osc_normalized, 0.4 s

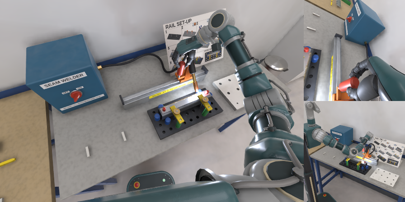R 580 -226 221, 0 -1 -100, 26 96 -1, 22, tips 15 28 125, 24 62 126, 6 66 126, -10 43 56, -22 42 51. Base. Head -9 59. Camera 121 -13 700, 50 -7 -86, -15 -99 0

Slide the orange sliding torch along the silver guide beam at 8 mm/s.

[0.005, -0.018, 0.000, 0.000, 0.000, 0.000, 0.87, 0.000, 0.000, 0.000, 0.000, 0.000, 0.000, 0.000, 0.000, 0.000, 0.000, 0.000, 0.000, 0.000, 0.000, 0.000, 0.000, 0.000, 0.000, 0.000, 0.000]
